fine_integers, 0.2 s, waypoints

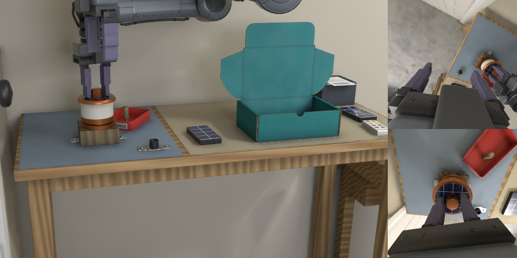R 526 -217 127, 0 0 -100, -100 -8 0, 38. L 576 -11 265, 0 0 -100, 0 -100 0, 94. Base. Camera 928 1044 453, -45 -84 -31, -88 47 1
52632,-21736,12745,-23041,21354,-15,3752,57639,-1091,26494,-31415,0,-5,9400,0,0,0

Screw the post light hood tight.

52632,-21803,12723,-27382,15371,-17,3752,57627,-1085,26481,-31416,0,3,9400,4,10,0
